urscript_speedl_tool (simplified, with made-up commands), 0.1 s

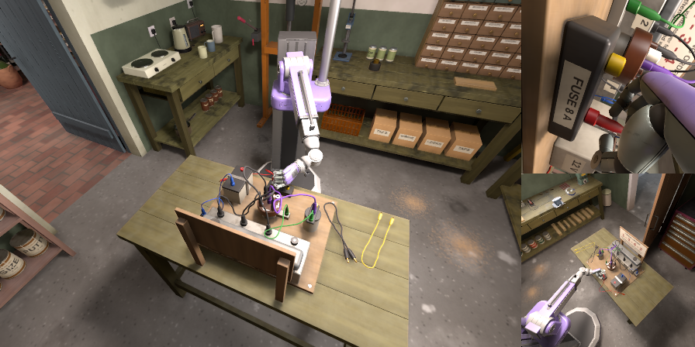R 29 843 766, -93 32 20, -23 -4 -97, 7, tips 15 28 104, 18 68 105, 7 33 74, -8 30 69, -18 30 62. Base. Camera 1762, -2 72 69, 100 2 0

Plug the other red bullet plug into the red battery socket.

speedl(in_tool([-0.010, -0.001, -0.055, 0.00, 0.00, 0.00]), a=5)
rq_move(229)
set_thumb([0.014, -0.010, -0.011])
set_index([0.008, 0.011, 0.002])
set_middle([0.000, 0.000, 0.000])
set_ring([0.002, 0.004, 0.014])
set_little([0.001, 0.006, 0.029])
set_base([0.000, 0.000, 0.00])
